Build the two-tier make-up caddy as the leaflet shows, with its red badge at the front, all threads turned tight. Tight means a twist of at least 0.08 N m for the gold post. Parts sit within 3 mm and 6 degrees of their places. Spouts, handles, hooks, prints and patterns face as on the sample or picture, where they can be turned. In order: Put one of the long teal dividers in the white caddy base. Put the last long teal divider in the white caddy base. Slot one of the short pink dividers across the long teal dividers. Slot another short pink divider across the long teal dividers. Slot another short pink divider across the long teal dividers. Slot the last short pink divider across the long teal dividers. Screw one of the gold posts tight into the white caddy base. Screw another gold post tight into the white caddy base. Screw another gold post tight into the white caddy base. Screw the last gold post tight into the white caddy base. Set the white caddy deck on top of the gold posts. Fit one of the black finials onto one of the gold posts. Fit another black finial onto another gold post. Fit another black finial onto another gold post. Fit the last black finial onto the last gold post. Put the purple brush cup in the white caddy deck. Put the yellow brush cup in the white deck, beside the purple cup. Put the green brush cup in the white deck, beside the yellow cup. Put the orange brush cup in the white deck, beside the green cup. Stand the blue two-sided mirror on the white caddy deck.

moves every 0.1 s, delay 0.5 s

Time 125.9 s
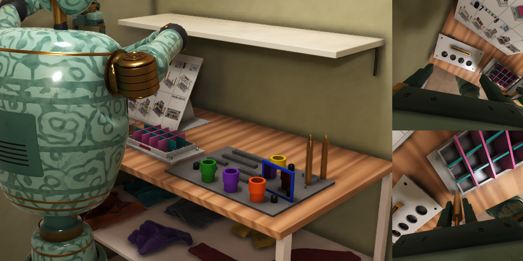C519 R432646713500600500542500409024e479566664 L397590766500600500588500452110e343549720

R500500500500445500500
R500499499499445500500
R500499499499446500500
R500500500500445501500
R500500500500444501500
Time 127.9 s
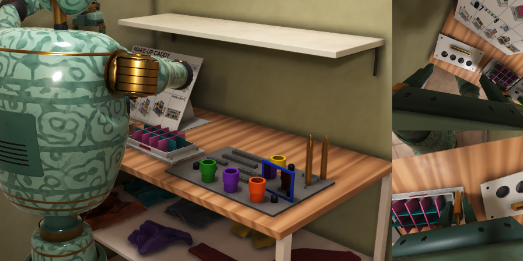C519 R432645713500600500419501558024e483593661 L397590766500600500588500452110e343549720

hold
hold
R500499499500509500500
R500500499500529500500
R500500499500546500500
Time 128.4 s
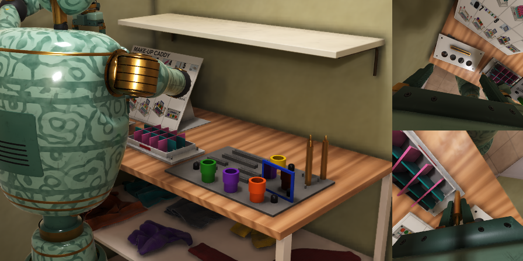C519 R432646713500600500405500469017e481599660 L397590766500600500588500452110e343549720

R500500499500552499500
R500500499500552499500
R501500499500553499500
R501500499500553499500
R501500499500553499500
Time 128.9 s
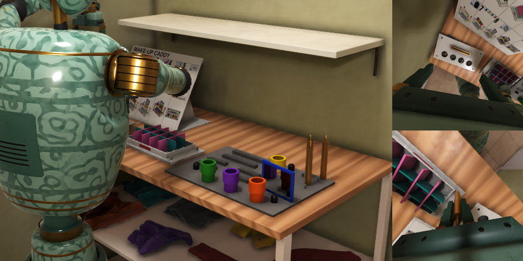C519 R432646713500600500400500496017e481598660 L397590766500600500588500452110e343549720

R500500499500553499500
R500500499500554499500
R500500499499553499500
R501500499499553499500
R501500499499552499500
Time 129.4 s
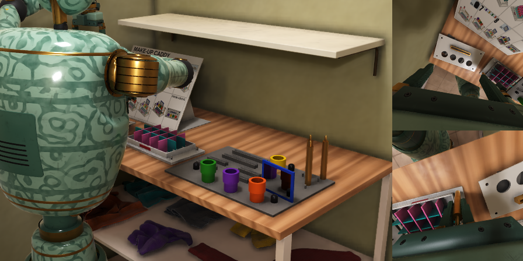C519 R432646713500600500443500582017e483592661 L397590766500600500588500452110e343549720

R500500499499553499500
R500500499499554499500
R500500499499553499500
R500500499499553499500
R500500499499552499500
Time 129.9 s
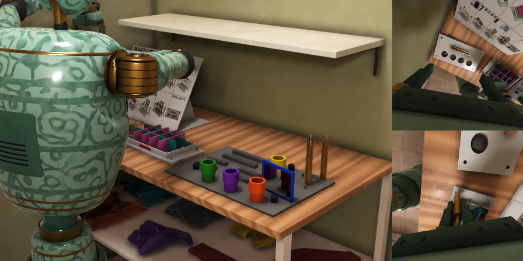C519 R432646713499600500540500592017e484585662 L397590766500600500588500452110e343549720

R500500499499553499500
R500500499500553499500
R501500499500549499500
R501500499500539500500
R501500499500527499500
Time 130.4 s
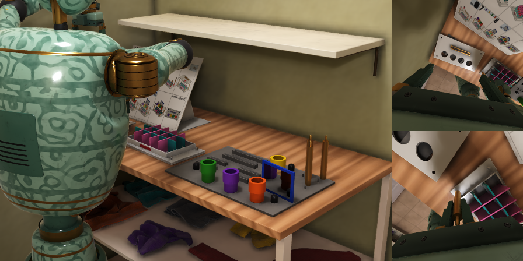C519 R432646713500600500599500514017e483577663 L397590766500600500588500452110e343549720

R500500499500513499500
hold
hold
R501500499499500500512
hold
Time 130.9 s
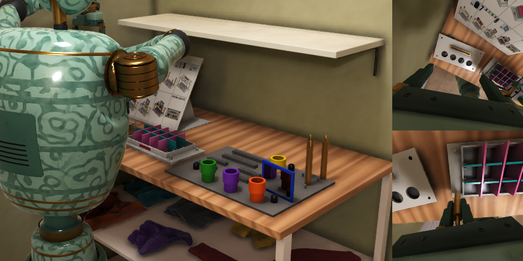C519 R432646713500600500576500435017e481570664 L397590766500600500588500452110e343549720

hold
hold
hold
hold
R499490499
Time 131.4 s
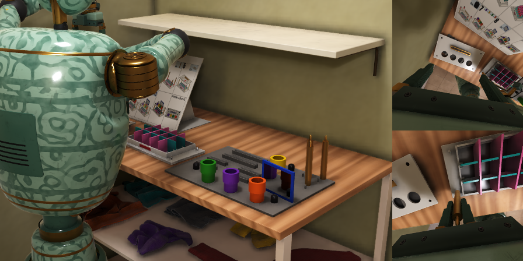C519 R432646713500600500571500430030e480569664 L397590766500600500588500452110e343549720

R499480499
R500469500
R501463500
R503464499500498500500
R506472496500496500500
R517479489500491500500
R530486482500484500505
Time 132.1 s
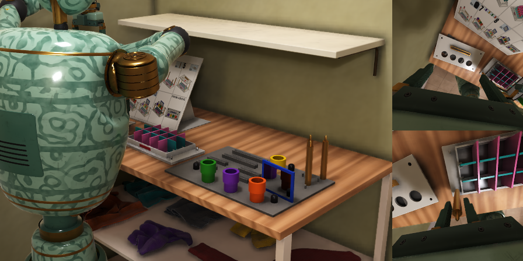C519 R432642713500600500571500430029e481567663 L397590766500600500588500452110e343549720

R540492477500479500500
R545498473499477500500
R544501472499476500500
R546502471499475500500
R546502471499476500500
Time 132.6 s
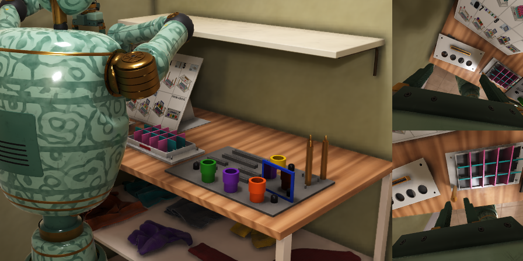C519 R436625711500600500576500435029e485557660 L397590766500600500588500452110e343549720

R545502471499476500500
R545502470499476500500
R545501470499476500500
R545501470499476499500
R545501470500476499500
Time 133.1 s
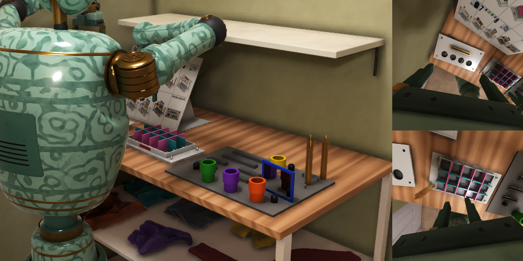C519 R459623696500600500596500473034e509559646 L397590766500600500588500452110e343549720

R545500470500476500500
R545500469499476500500
R544501470499476500500
R545501469499476500500
R544501470499476499500
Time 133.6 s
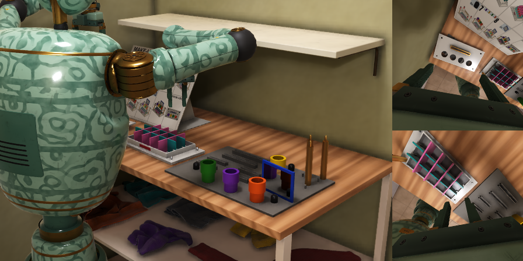C519 R483624680500600500598500518034e528565624 L397590766500600500588500452110e343549720

R544501469500476499500
R545501469500476500500
R544501469499476500500
R543501470499477499500
R543500470500476499500
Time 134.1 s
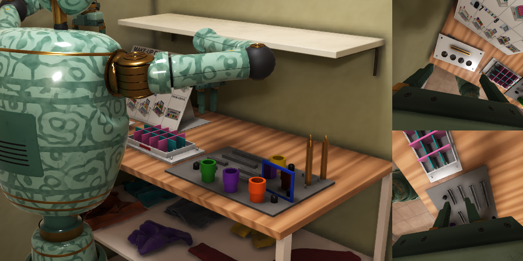C519 R508624664499600500580501559034e536571598 L397590766500600500588500452110e343549720

R542500469500476500500
R543500469500477500500
R543499468500476499500
R542499468500476499500
R542499468500476500500
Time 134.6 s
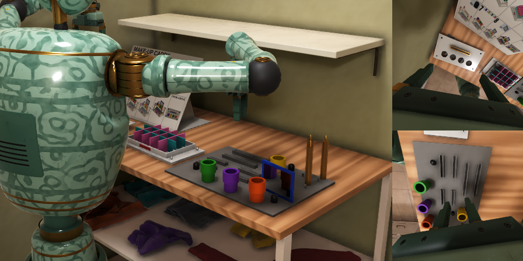C519 R532625647500600500546500589034e536575575 L397590766500600500588500452110e343549720

R541500469500476500500
R538503472500478499500
R534505476500480499500
R526505484500485500500
R517505490500490500500
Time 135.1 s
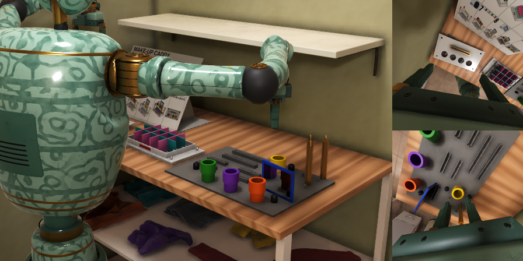C519 R555625629500600500502500600034e532576561 L397590766500600500588500452110e343549720

R508503496500495499500
hold
hold
hold
R499506501
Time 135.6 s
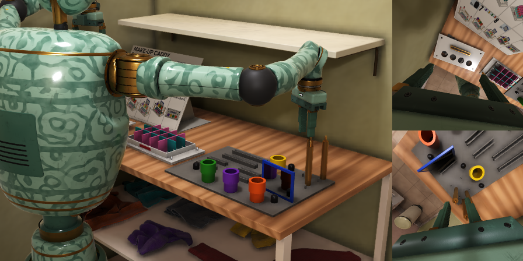C519 R575626615500600500465499594034e530576558 L397590766500600500588500452110e343549720

R498514501
R498521501
R499526500
R499528500
R500526499
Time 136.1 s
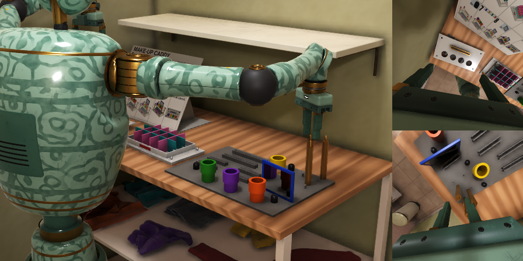C519 R577627614500600500461500592034e531576558 L397590766500600500588500452110e343549720

R500520499
R500514500501500500500
R500506499
hold
R499499500
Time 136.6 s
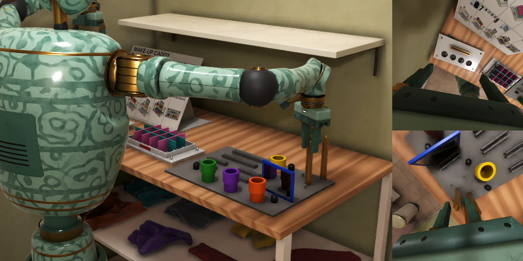C519 R576639614500600500461500592034e531577559 L397590766500600500588500452110e343549720

R499499500500500500466
hold
hold
hold
hold
